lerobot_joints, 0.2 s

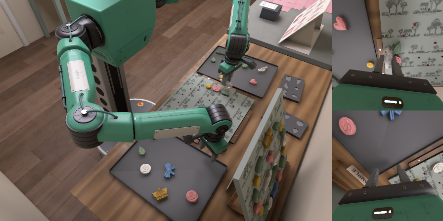R joints 89 38 -95 85 -90 84 -20, 668 -230 63, 0 0 -100, -92 40 0, 53. L joints 101 37 -111 107 94 -74 53, 557 158 64, 0 0 -100, -24 -97 0, 23. Torso joints 610. Base. Camera 779 -651 810, -37 52 -77, 82 58 0
{"right_j1.pos": 89.1, "right_j2.pos": 38.5, "right_j3.pos": -95.5, "right_j4.pos": 85.0, "right_j5.pos": -90.3, "right_j6.pos": 83.8, "right_j7.pos": -19.9, "right_grip.pos": 48, "left_j1.pos": 100.6, "left_j2.pos": 37.4, "left_j3.pos": -110.6, "left_j4.pos": 106.5, "left_j5.pos": 94.1, "left_j6.pos": -74.3, "left_j7.pos": 53.3, "left_grip.pos": 21, "t1.pos": 610.2, "forward.pos": 0.0, "left.pos": 0.0, "turn_left.pos": 0.0}

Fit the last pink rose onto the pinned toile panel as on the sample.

{"right_j1.pos": 89.4, "right_j2.pos": 41.6, "right_j3.pos": -96.3, "right_j4.pos": 83.3, "right_j5.pos": -89.7, "right_j6.pos": 83.2, "right_j7.pos": -27.8, "right_grip.pos": 48, "left_j1.pos": 99.8, "left_j2.pos": 34.1, "left_j3.pos": -109.9, "left_j4.pos": 106.6, "left_j5.pos": 93.6, "left_j6.pos": -73.6, "left_j7.pos": 37.4, "left_grip.pos": 0, "t1.pos": 612.2, "forward.pos": -0.1, "left.pos": -0.1, "turn_left.pos": 0.0}
